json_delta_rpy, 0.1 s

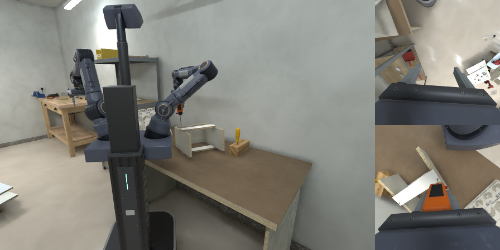R 271 -296 350, -10 -4 -99, 17 98 -6, 42. L 432 465 357, 11 7 -99, -46 89 2, 84. Base. Camera -1094 -247 597, 96 -7 -27, -8 -100 -1

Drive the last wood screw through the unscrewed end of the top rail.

{"right": {"position": {"x": -0.3, "y": -0.4, "z": -0.4}, "grip": 0.29}}
